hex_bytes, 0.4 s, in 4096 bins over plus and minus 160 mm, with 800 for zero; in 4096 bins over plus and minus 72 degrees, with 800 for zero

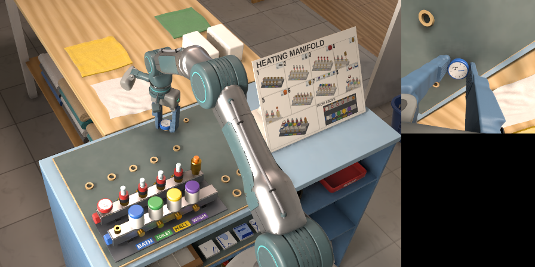R -72 1146 1192, 0 100 -1, -91 0 41, 38. Base. Camera 1172, 4 70 71, 100 -5 0

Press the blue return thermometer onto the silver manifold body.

802804724800800800A4C800800800
